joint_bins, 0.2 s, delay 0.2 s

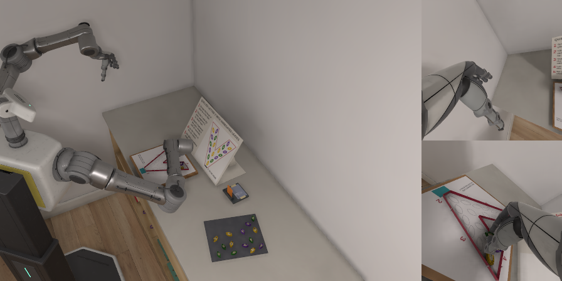R joints 15 59 -22 102 74 -57 -25, 585 -404 40, 0 0 -100, 69 73 0, 2, tips 17 37 122, 19 62 124, 7 48 73, -11 44 66. L joints 110 34 -70 72 -103 87 -119, 671 -54 493, 0 0 -100, -100 0 0, 104, tips 9 10 133, 25 -112 135, 6 -113 135, -11 -113 131. Torso joints 773. Base. Camera -747 -995 1547, 70 20 -68, 29 -96 1

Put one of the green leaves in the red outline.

128 128 128 128 128 128 128 0 128 128 128 128 128 128 128 128 128 128 128 128 128 128 128 128 128 128 128 255 128 128 128 128 128 128 128 128 128 128 128 128 128 128 128 128
